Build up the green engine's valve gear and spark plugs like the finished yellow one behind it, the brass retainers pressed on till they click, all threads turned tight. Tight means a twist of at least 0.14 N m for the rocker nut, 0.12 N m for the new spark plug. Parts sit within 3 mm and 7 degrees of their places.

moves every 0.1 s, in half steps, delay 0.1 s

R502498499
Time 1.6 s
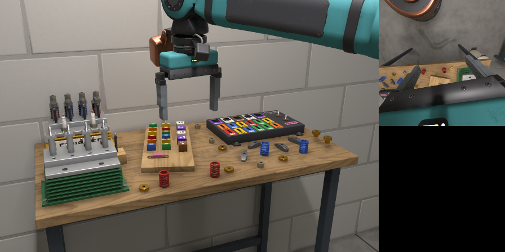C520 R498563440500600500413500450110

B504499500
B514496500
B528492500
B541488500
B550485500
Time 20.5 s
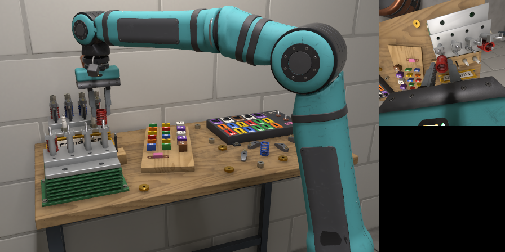C520 R437583499500600500407500464028

R502508499
R504520499
R504538499
R504550499
R502556501
R502556501
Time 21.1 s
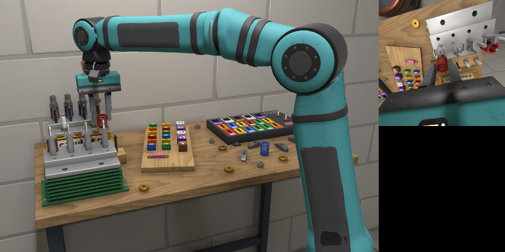C520 R437588499500600500407500464028

R502548499
R502538499
R502522499
hold
hold
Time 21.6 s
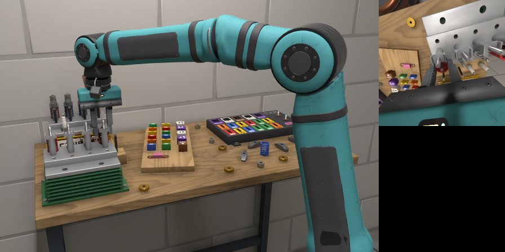C520 R437598499500600500407500464028

hold
hold
R502498499500500500510
hold
hold
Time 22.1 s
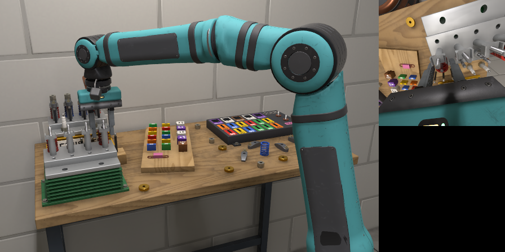C520 R437598499500600500407500464038

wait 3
R504476499
R504452499
R504422501
R510408503500500500510
R531416509
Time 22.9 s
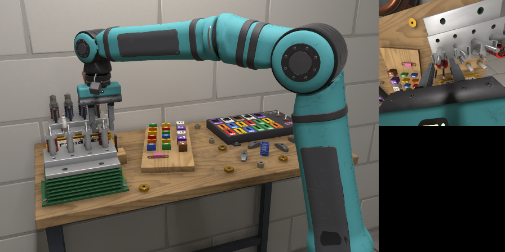C520 R437591499500600500407500464038

R559436518
R600466530
R634494540
R657516547
R667530550
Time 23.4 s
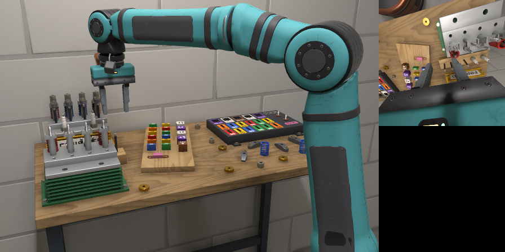C520 R449583503500600500407500464048

R671538551
R671542551500500500500
R672544552
R672544552
R672544552
